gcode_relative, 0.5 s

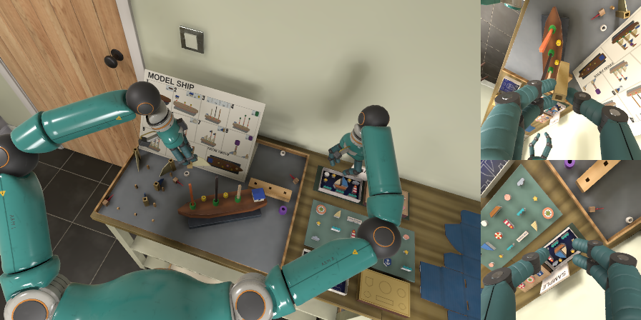R 486 -544 1046, 1 0 -100, 83 55 1, 29, tips 0 -24 145, 12 23 147, -12 23 147. L 454 -66 1141, 4 -36 -93, 97 24 -5, 8, tips 0 13 145, 12 -13 147, -12 -11 146. Base. Camera -24 -144 1839, 55 -8 -83, -2 -100 8

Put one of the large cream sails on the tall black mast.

T1 G91 G1 X0.0 Y0.0 Z0.0 A0.0 B0.0 C0.0 S29.4
T2 G91 G1 X-27.2 Y-67.9 Z28.4 A-1.3 B1.6 C8.3 S0.0
